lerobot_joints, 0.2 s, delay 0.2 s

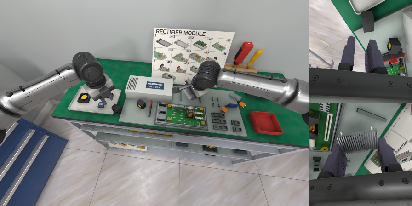R joints 95 44 -101 102 75 -73 -51, 585 -222 118, 33 -2 -94, 88 38 30, 57. L joints 89 38 -86 95 90 -94 -82, 555 179 150, 0 0 -100, 64 -76 0, 21. Torso joints 276. Camera 230 -6 582, 55 -5 -84, -9 -100 0
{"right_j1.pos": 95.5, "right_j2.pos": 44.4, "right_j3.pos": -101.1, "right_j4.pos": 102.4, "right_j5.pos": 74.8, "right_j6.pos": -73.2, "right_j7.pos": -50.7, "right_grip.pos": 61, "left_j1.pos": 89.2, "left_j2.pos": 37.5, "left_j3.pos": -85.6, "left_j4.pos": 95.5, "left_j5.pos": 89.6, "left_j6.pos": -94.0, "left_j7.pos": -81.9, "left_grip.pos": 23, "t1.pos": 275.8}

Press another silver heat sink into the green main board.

{"right_j1.pos": 98.0, "right_j2.pos": 42.3, "right_j3.pos": -110.3, "right_j4.pos": 123.4, "right_j5.pos": 35.9, "right_j6.pos": -81.4, "right_j7.pos": -45.9, "right_grip.pos": 50, "left_j1.pos": 89.2, "left_j2.pos": 37.5, "left_j3.pos": -85.6, "left_j4.pos": 95.4, "left_j5.pos": 89.6, "left_j6.pos": -94.0, "left_j7.pos": -82.0, "left_grip.pos": 23, "t1.pos": 276.0}
